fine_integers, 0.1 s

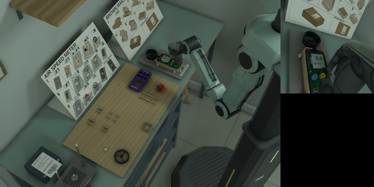R 563 24 833, -1 -1 -100, 99 -11 0, 6, tips 22 38 128, 24 74 131, 8 52 89, -13 49 80. Base. Camera -491 780 2288, 52 -27 -81, -47 -88 -1
56277,2389,83289,23362,20925,-196,591,2199,3821,12831,2372,7407,13051,785,5237,8921,-1320,4859,7968,0,0,0

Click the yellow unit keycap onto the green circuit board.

57863,2811,83280,23385,20946,-68,1598,2201,3204,12936,2284,8019,13048,819,5259,8910,-1319,4839,7936,1,-1,4
